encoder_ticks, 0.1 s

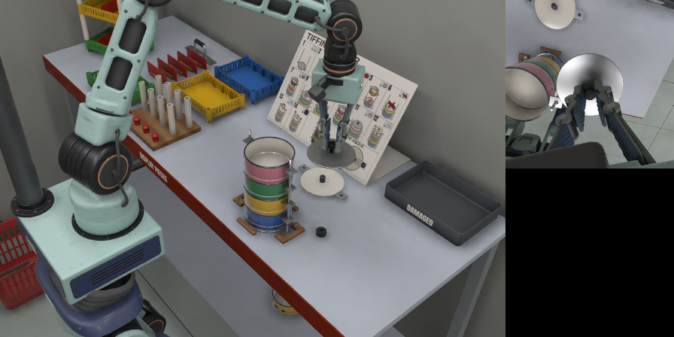R joints -12 26 -47 92 21 70 -70, 485 -198 279, 2 0 -100, 50 -87 1, 16. Torso joints 404. Base. Camera -271 -872 1011, 48 61 -63, 78 -62 0
1917,2341,1509,3096,2282,2844,1256,16,404,0,0,2048

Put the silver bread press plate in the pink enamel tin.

1834,2263,1494,3144,2224,2860,1330,0,404,0,0,2048
